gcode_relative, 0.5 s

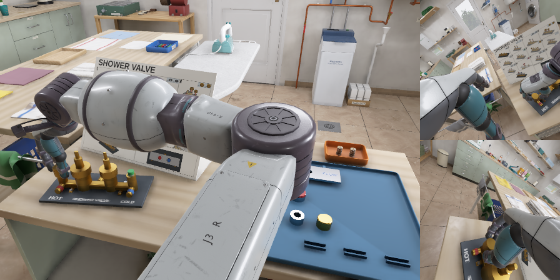R 725 191 72, 0 0 -100, 54 84 0, 31, tips 21 32 153, 34 83 154, 9 83 154. L 673 349 315, 0 0 -100, -100 0 0, 119, tips 21 14 152, 30 -130 154, 6 -130 154. Camera 165 -341 547, 84 19 -51, 22 -98 -1

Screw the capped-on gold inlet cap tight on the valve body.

T1 G91 G1 X0.4 Y0.1 Z-0.5 A0.0 B-0.1 C-4.2 S10.7
T1 M100 (thumb) 1.1 6.2 -0.4
T1 M100 (index) -0.2 -2.6 -0.3
T1 M100 (middle) 0.0 -5.1 -0.4
T2 G91 G1 X-0.1 Y0.2 Z0.0
